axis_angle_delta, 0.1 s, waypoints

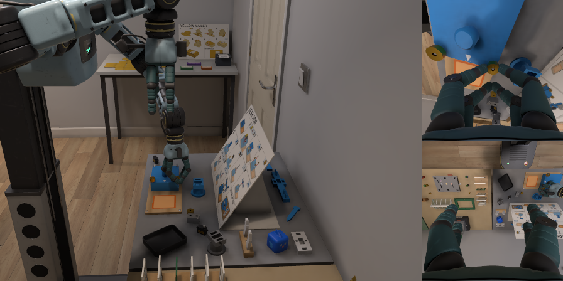R 343 -337 1291, 0 0 -100, 0 100 0, 112, tips 19 -66 131, 19 66 131, -19 66 131, -19 -66 131. L 367 24 866, 5 -17 -98, 96 29 0, 13, tips 19 15 130, 19 -14 130, -19 -6 131, -19 3 131. Base. Camera 388 -1146 1572, 7 90 -43, 100 -7 2

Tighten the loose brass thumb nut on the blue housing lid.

right position: -0.1 0.0 0.0; rotation: -0.34 -0.94 0.01 0.1
left position: -0.8 -0.1 0.0; rotation: 0.00 0.00 -1.00 21.4; gripper: 0.0; thumb: -0.1 -2.6 -1.4; index: 0.0 3.8 -2.6; middle: 0.0 3.8 -3.1; ring: 0.0 -3.8 -3.2
base: 0.0 0.0 0.0
